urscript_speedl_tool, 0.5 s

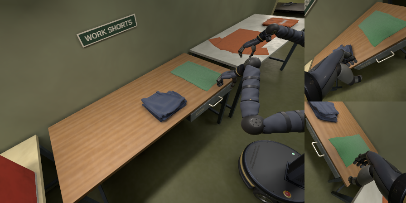R 659 641 1065, 0 100 0, -91 0 41, 45, tips 15 17 124, 21 77 125, 4 77 125, -13 78 122, -27 80 109. L 393 643 739, 0 100 0, 66 -1 -75, 45, tips 15 -17 125, 21 -77 125, 4 -77 125, -12 -78 122, -28 -80 109. Base. Camera 1013, -11 69 71, 99 16 0

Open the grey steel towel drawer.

speedl(in_tool([0.002, 0.001, 0.000, 0.00, 0.00, 0.00]), a=5) # right
rq_move(135) # right
set_thumb([0.000, 0.000, 0.000]) # right
set_index([0.000, 0.000, 0.000]) # right
set_middle([0.000, 0.000, 0.000]) # right
set_ring([0.000, 0.000, 0.000]) # right
set_little([0.000, 0.000, 0.000]) # right
speedl(in_tool([-0.001, 0.002, -0.001, 0.00, 0.00, 0.00]), a=5) # left
rq_move(135) # left
set_thumb([0.000, 0.000, 0.000]) # left
set_index([0.000, 0.000, 0.000]) # left
set_middle([0.000, 0.000, 0.000]) # left
set_ring([0.000, 0.000, 0.000]) # left
set_little([0.000, 0.000, 0.000]) # left
set_base([-0.036, 0.003, -0.376])
